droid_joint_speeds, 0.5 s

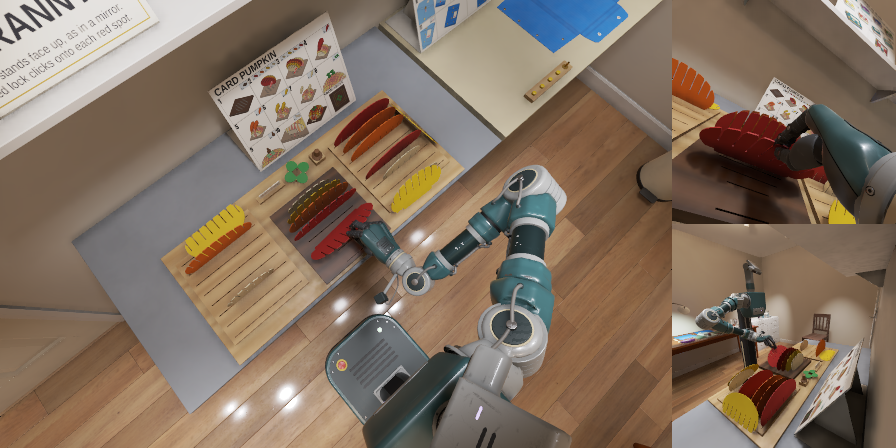R joints 58 64 -122 132 -50 -81 124, 424 -164 131, 67 10 -73, 74 -6 67, 0, tips 15 39 124, 23 50 126, 6 52 125, -10 43 55, -22 42 51. Torso joints 764. Base. Camera 271 44 1082, 20 -19 -96, -65 -76 1

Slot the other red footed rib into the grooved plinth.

[-0.02, -0.19, 0.12, -0.06, 0.23, -0.19, -0.15, 1.00, 0.000, 0.000, 0.000, 0.000, 0.000, 0.000, 0.000, 0.000, 0.000, 0.000, 0.000, 0.000, 0.000, 0.000, 0.000, 0.000, 0.000, 0.000, 0.000]
